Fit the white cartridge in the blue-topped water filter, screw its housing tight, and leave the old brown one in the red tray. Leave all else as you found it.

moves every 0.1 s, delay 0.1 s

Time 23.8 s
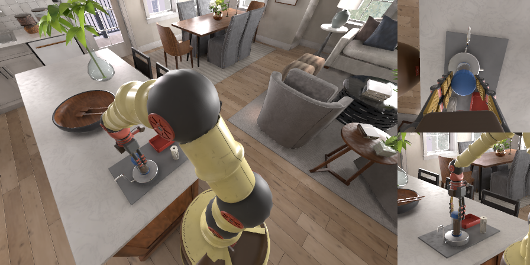C551 R425668341501600500414501551056e496538292

R501499500501446501500
R501499500501445501500
R501499500501447501511
R501499500501460501500
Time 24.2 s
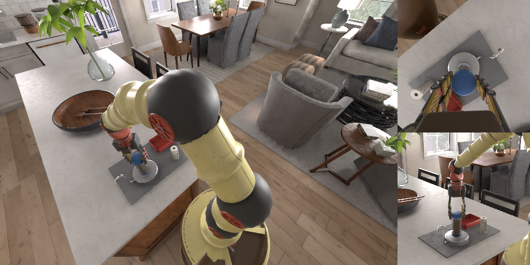C551 R425667341501600500404501471056e496538292

R501499500501475501500
R501499500500488501500
hold
hold
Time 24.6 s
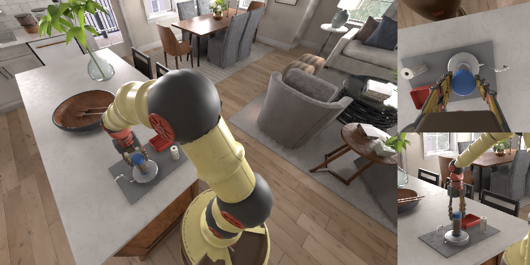C551 R425668341501600500419500441062e496538292

hold
hold
hold
hold
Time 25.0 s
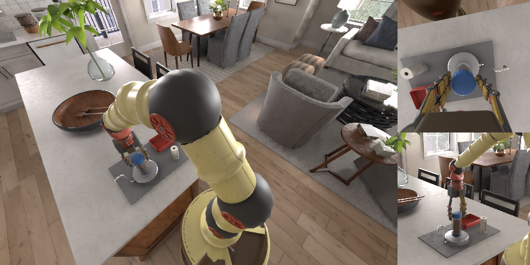C551 R425667341500600500419500442068e497538292

R502498500500523500500
R502498500500547500500
R502498500500555500500
R502499500500554501500
